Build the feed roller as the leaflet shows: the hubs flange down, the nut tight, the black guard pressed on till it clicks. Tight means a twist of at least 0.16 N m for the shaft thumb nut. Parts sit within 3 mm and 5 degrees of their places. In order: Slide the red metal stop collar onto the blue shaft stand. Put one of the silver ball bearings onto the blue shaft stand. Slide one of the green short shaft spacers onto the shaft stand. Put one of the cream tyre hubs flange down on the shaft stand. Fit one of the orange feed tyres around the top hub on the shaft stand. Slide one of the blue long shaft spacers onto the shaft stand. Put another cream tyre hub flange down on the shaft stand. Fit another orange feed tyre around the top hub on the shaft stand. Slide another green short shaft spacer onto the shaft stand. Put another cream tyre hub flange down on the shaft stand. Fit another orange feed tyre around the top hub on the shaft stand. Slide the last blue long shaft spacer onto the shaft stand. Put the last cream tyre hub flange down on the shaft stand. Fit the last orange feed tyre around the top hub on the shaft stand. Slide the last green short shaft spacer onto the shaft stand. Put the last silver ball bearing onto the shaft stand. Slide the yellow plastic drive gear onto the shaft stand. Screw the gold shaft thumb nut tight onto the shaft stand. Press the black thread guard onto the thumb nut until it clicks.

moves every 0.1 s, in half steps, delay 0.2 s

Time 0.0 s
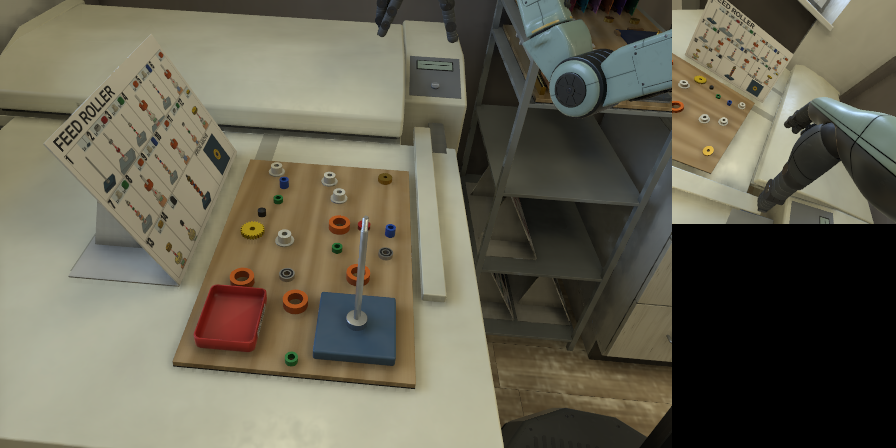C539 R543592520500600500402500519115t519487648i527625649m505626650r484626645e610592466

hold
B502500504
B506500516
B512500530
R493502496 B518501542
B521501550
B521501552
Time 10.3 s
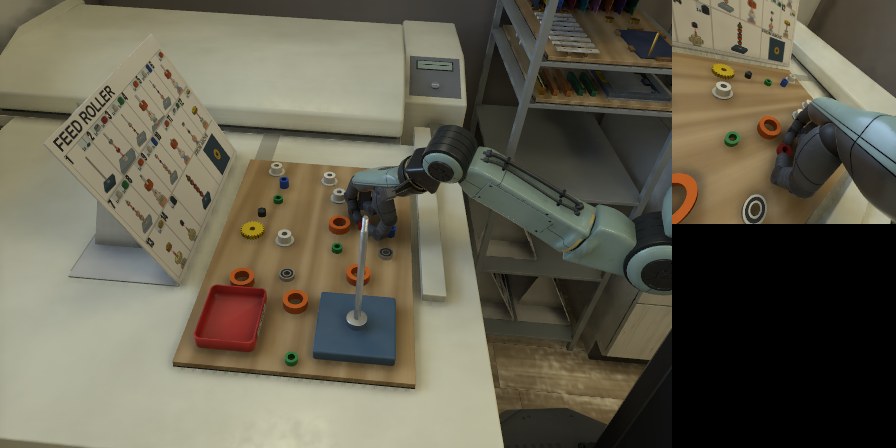C539 R519660450488599496445497583007t523537628i524573630m508553578r486549571e625626401

R500448500m500500502r500501501e498458501
R500454500r500500502e498458501
R500458500m500499503e500458500
R500460500e500458500
R500460500e500458500
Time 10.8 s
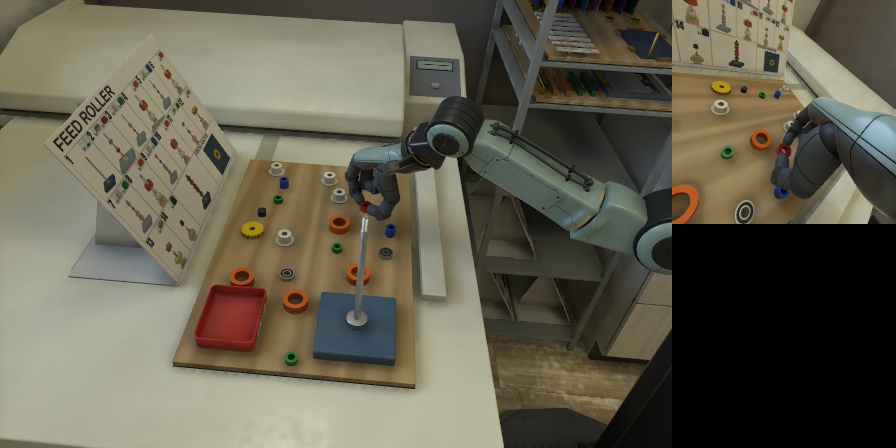C539 R519647450488599496445496583008t523536629i524573631m508553579r486551570e625614401

R500460500e500458500
R500466500e502458499
R500480500e502470499
hold
hold
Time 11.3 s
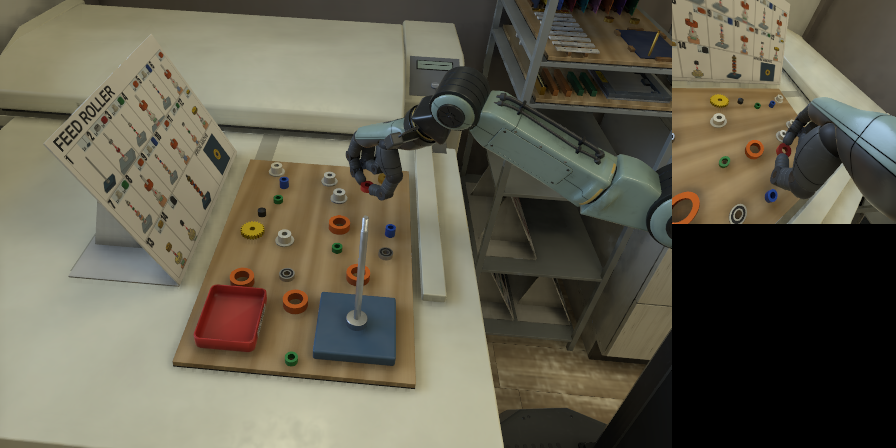C539 R519637450488599496445496583008t523536629i524573631m508553580r486550571e625603401

hold
hold
R498488483
R497476464500498500500
R494466445500492500500
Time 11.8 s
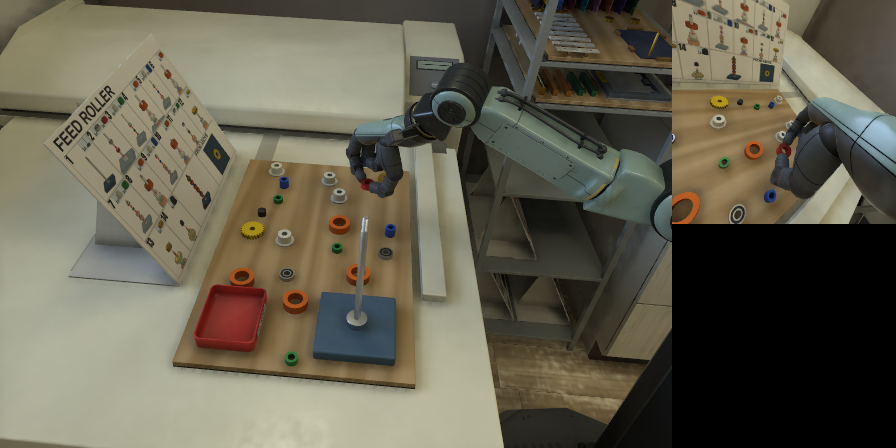C539 R519637450488599496445496583008t523536629i524573631m508553580r486550571e625603401

R491456430500486500500t500503498r500500501
R492452426500476500500
R491454430499468498500
R492458436499464498500i501496498m500501499r500500499
R493460440498464500500t500504499m500501497r500501497
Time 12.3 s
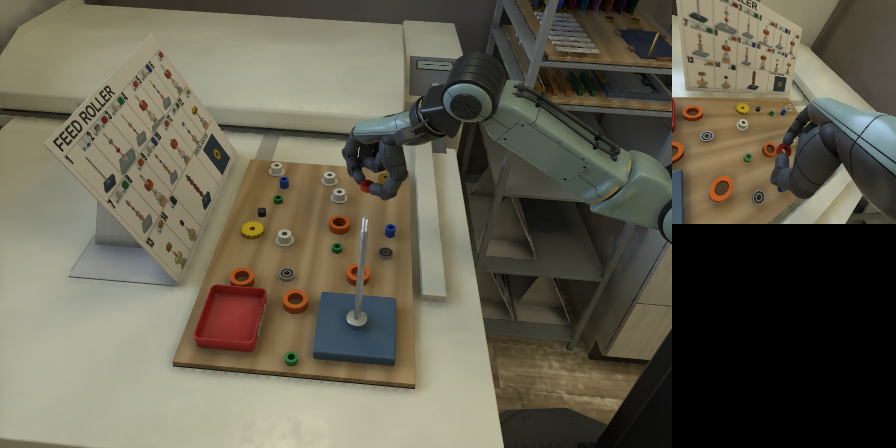C539 R518625431489599495431496572007t523537628i524573631m508553580r486550572e626604399

R494464443498464500500t500504498i501495498
R493464447498464500500t500505498m500500497r500501497
R491464446498464500500
R491464446498462500500t500506498i501493497
R491462446498464500500
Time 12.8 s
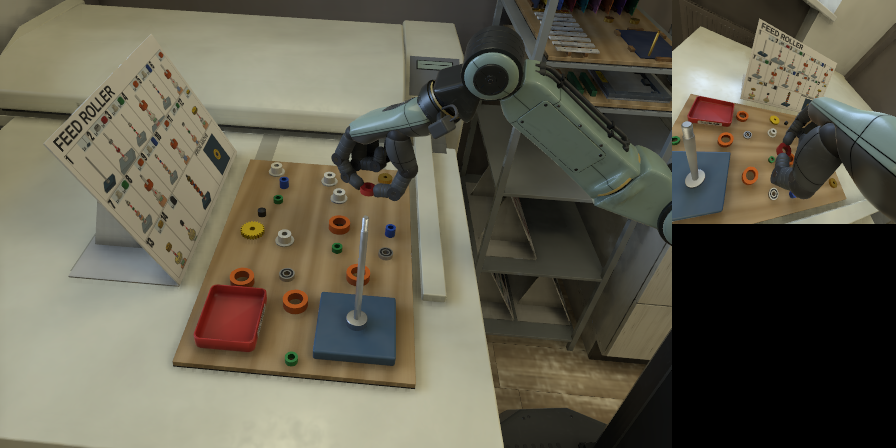C539 R516614415492599491411496545007t523537628i524573631m508554576r486552568e623603399

R492462444498464500500
R491460438498464500500
R493458432498466500500
R492462428498470500500
R491472432498476500500
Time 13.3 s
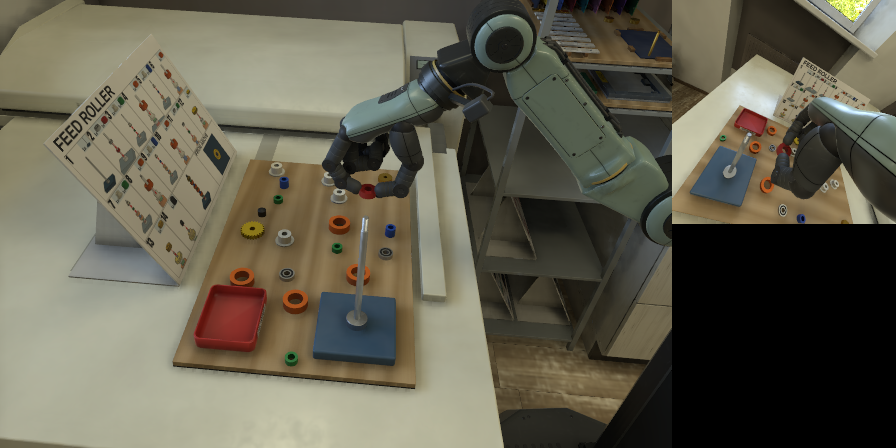C539 R515605400495599489401497516007t522537628i524573631m508554576r486552567e615602399

R493496455
R497520481t501505499i501495498m500501500
R499520496t501504499
R500506500500500502500t500502499i500497499m500500501r500500501
Rm500499503r500499502
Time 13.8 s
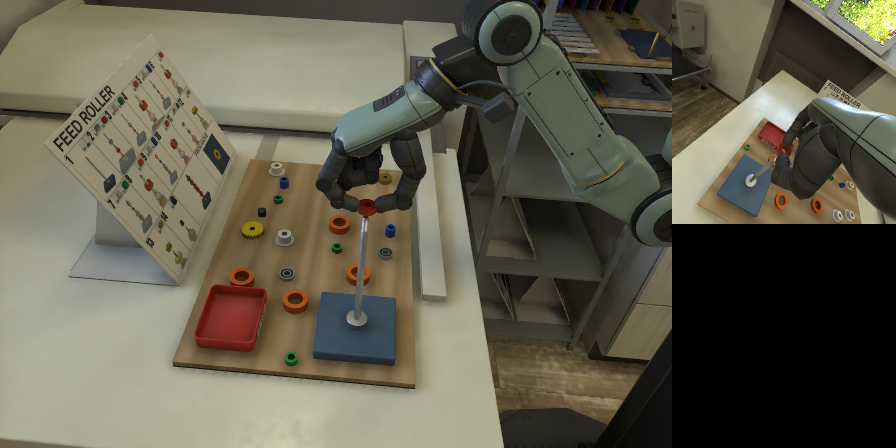C539 R514603387497599488400497503008t523537628i524573631m508554576r486552567e613601397

R500500500r500499503
Rm500499503r500499503
R500498502
hold
R500508502
